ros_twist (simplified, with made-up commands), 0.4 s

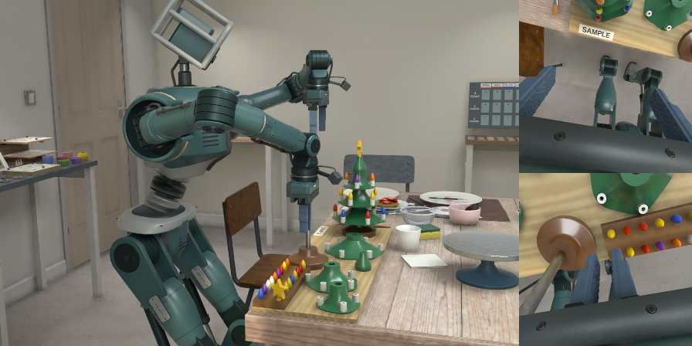R 425 -155 137, 0 0 -100, 0 -100 0, 15. L 370 219 345, 0 -1 -100, 1 -100 1, 110. Base. Camera 787 -1558 535, -32 93 -18, 95 32 -2

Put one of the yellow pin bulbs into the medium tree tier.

right_twist: {linear: {x: -0.005, y: -0.014, z: -0.116}, angular: {x: 0.00, y: 0.00, z: 0.00}}
right_gripper: {position: 0.015}
left_twist: {linear: {x: 0.000, y: 0.000, z: 0.000}, angular: {x: 0.00, y: 0.00, z: 0.00}}
left_gripper: {position: 0.110}
cmd_vel: {linear: {x: 0.000, y: 0.000}, angular: {z: 0.000}}
